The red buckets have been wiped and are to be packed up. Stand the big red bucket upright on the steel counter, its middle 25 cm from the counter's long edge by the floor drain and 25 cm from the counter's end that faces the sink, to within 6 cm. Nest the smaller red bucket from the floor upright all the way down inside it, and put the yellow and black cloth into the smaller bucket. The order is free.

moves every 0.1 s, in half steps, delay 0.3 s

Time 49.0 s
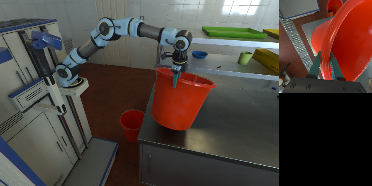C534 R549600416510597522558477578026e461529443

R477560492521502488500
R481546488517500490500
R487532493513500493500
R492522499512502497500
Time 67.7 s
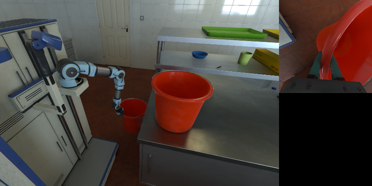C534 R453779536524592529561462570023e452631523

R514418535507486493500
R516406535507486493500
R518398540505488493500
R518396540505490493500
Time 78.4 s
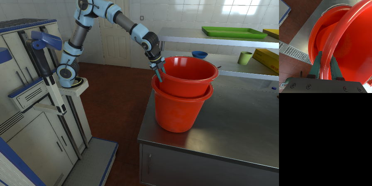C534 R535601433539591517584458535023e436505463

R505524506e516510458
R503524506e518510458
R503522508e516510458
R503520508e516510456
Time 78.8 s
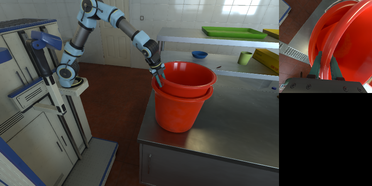C534 R535610433538591516584459535023e440508463

R503508506e510508457
Re504502457
R502492504e501500456
Re501498456
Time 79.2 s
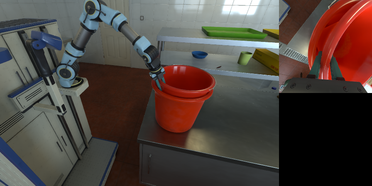C534 R536616434537591516584459535023e443510463

Re502500458
Re500500458
Re500500458
R503494506500500500511e500500458
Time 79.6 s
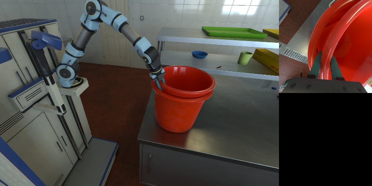C534 R536617433538591516584459535023e444510463

R507492507
R507490509
R503486508
R496478504
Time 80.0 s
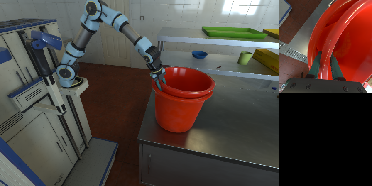C534 R537617434535592515585462536031e444510463

R490470499
R488466499
R486464499
R484460498
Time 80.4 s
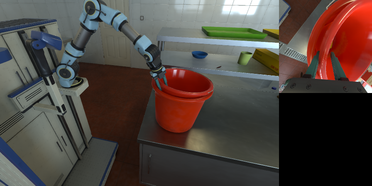C534 R536614434537592516584460535034e443510462

R484450498
R484440498500500500514
R486428499
R490416501500500502525
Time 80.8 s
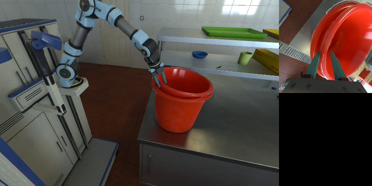C534 R533606432538591516584459535034e438506461

R494416503
R496422502498500502523
R498436504
R498456504
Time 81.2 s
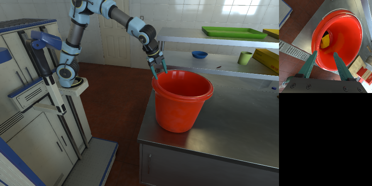C534 R531590431538591517584458535061e430502461

R500478502
hold
R500498504
hold
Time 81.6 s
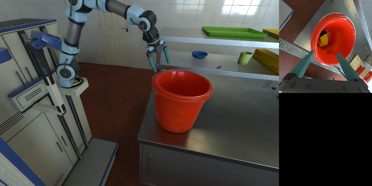C534 R530577431538591516584459536080e426500462

hold
hold
R498500502
R498502502
R500500502
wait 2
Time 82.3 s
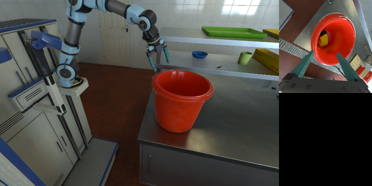C534 R530577431538591516584459535080e426500461

hold
hold
hold
hold
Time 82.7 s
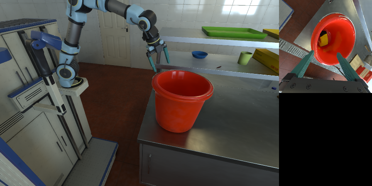C534 R530578431538591516584459535080e426500461

hold
hold
hold
hold
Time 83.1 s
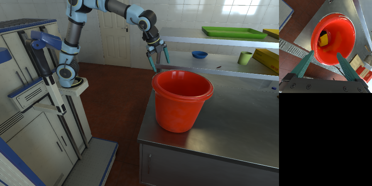C534 R530578431538591516584459535080e426500461

done
